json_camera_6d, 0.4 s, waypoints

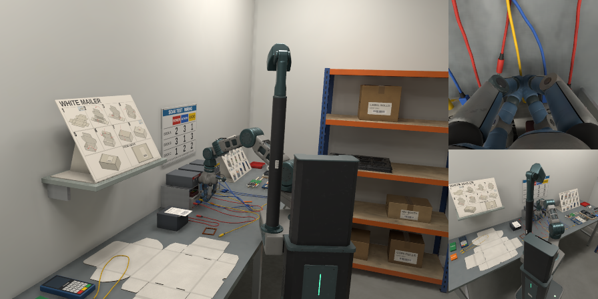R -101 273 2091, -11 97 23, -94 -3 -33, 0, tips 0 -7 159, 10 0 159, 0 7 160, -9 0 160. Base. Camera 731, 3 -98 -20
{"arm": {"position": [-0.101, 0.273, 2.091], "rotation": [0.310, 0.255, -0.916, -0.944, -0.030, -0.328], "gripper": 0.000, "thumb": [0.000, -0.007, 0.159], "index": [0.010, 0.000, 0.159], "middle": [0.000, 0.007, 0.160], "ring": [-0.009, 0.000, 0.160]}, "base": [0.000, 0.000, 0.000]}

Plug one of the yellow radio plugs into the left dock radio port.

{"arm": {"position": [-0.110, 0.268, 2.093], "rotation": [0.312, 0.277, -0.909, -0.940, -0.048, -0.337], "gripper": 0.000, "thumb": [0.000, -0.010, 0.154], "index": [0.005, 0.000, 0.151], "middle": [0.000, 0.005, 0.151], "ring": [-0.005, 0.000, 0.151]}, "base": [0.000, 0.000, 0.000]}
